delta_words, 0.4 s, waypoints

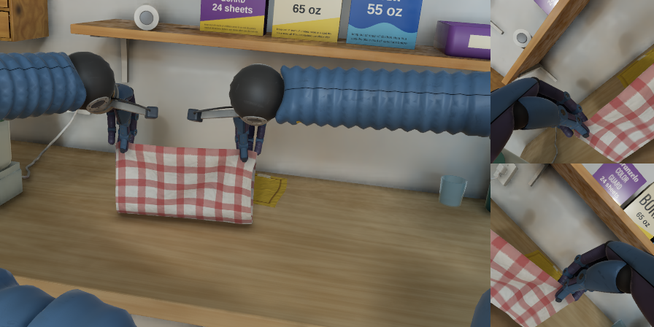R 19 300 989, 1 89 45, 3 -45 89, 1, tips 14 29 144, 24 45 142, 6 46 143, -10 42 138. L -210 302 998, 1 90 44, -3 44 -90, 0, tips 15 -30 144, 24 -45 142, 6 -43 143, -10 -42 138. Camera 469, 2 31 95, 100 -7 0

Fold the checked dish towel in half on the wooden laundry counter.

R down 38 near 52 tipaway 1 close 1t501514499i498494497m500494497r500501500 L down 38 near 52 tipaway 1 cw 1t501486499i497508496m500505497r500499500
